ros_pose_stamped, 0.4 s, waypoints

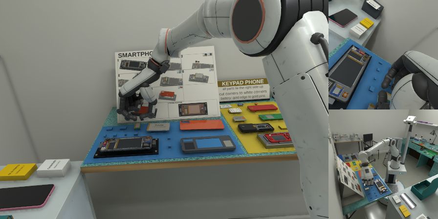R 630 -333 48, -3 0 -100, 91 42 -3, 0, tips 25 51 153, 26 81 155, 9 62 104, -14 57 92, -30 56 84. Camera 199 216 378, 47 -79 -39, -87 -48 -6
pose: {position: {x: 0.6300, y: -0.3325, z: 0.0477}, orientation: {x: -0.539, y: -0.842, z: 0.008, w: 0.012}}
gripper: {position: 0.0000}
thumb: {thumb_x: 0.0251, thumb_y: 0.0513, thumb_z: 0.1527}
index: {index_x: 0.0262, index_y: 0.0806, index_z: 0.1548}
middle: {middle_x: 0.0091, middle_y: 0.0616, middle_z: 0.1038}
ring: {ring_x: -0.0141, ring_y: 0.0570, ring_z: 0.0925}
little: {little_x: -0.0298, little_y: 0.0555, little_z: 0.0835}

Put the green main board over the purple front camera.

pose: {position: {x: 0.6634, y: -0.3682, z: 0.0364}, orientation: {x: -0.540, y: -0.842, z: 0.004, w: 0.004}}
gripper: {position: 0.0025}
thumb: {thumb_x: 0.0244, thumb_y: 0.0490, thumb_z: 0.1546}
index: {index_x: 0.0255, index_y: 0.0839, index_z: 0.1564}
middle: {middle_x: 0.0091, middle_y: 0.0614, middle_z: 0.1058}
ring: {ring_x: -0.0141, ring_y: 0.0573, ring_z: 0.0936}
little: {little_x: -0.0298, little_y: 0.0559, little_z: 0.0847}
